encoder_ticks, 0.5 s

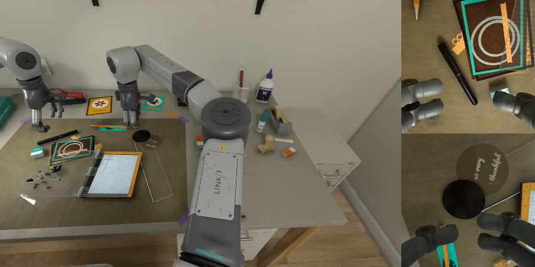R joints 127 20 -99 60 -78 91 44, 745 -84 77, 1 0 -100, -100 9 -1, 18, tips 0 -18 130, 12 17 130, -12 17 130. L joints 129 34 -99 69 -81 96 -145, 730 195 91, 0 6 -100, -100 0 0, 49, tips 0 33 130, 12 -33 131, -12 -32 131. Torso joints 57. Camera 167 -252 574, 72 -10 -69, -7 -100 6
3494,2276,921,2729,1163,3089,2550,18,0,-18,130,12,17,130,-12,17,130,3516,2432,926,2832,1122,3137,393,49,0,33,130,12,-33,131,-12,-32,131,57

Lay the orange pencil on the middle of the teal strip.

3522,2387,917,2867,1171,3099,2577,18,0,-18,130,12,17,130,-12,17,130,3515,2430,926,2831,1122,3137,392,49,0,34,130,12,-33,132,-12,-32,131,57
